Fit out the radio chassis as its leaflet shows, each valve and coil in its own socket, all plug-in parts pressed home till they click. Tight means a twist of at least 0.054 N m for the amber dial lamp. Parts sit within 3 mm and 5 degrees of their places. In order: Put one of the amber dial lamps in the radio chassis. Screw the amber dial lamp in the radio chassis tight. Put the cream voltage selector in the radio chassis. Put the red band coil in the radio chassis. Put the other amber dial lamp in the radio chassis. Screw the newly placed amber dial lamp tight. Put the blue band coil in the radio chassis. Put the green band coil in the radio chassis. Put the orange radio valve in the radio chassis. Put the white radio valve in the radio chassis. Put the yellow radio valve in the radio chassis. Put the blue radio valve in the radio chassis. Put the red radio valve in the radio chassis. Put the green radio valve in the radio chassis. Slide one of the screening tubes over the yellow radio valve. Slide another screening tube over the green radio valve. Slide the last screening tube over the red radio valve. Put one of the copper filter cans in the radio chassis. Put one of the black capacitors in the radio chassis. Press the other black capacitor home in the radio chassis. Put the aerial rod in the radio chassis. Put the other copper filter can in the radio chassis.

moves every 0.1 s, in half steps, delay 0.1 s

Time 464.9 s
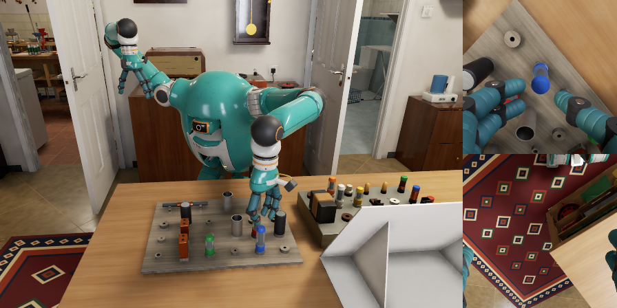C525 R407573558499600500589501455126t500425646i512574647m488574647e373530623 L524621418500600500437500422027t500523645i512478647m488478646e562563482

hold
hold
hold
L500510498
L501520498
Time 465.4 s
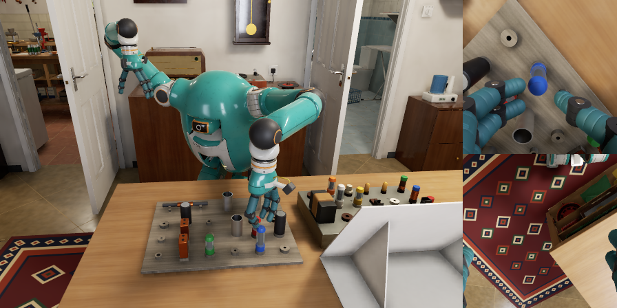C525 R407573558499600500589501455126t500425646i512574647m488574647e373530623 L523622418500600500437500422027t500523645i512478647m488478646e561564481

L502528500
L500530502
L500526500
L500520500
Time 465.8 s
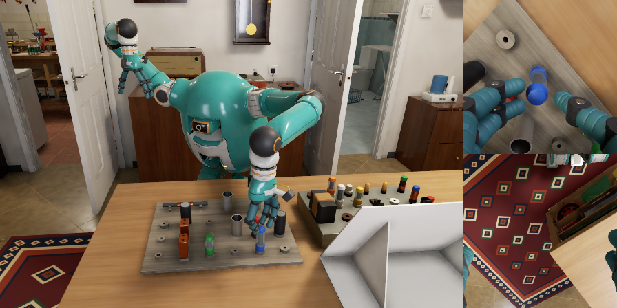C525 R408573558499600500589501455126t500425646i512574647m488574647e373530623 L523627417500600500437500422027t500523645i512478647m488478646e562566481

L500512500
hold
hold
L500500500t500497500i500505499m500504500
L500502500t500496500m500505500
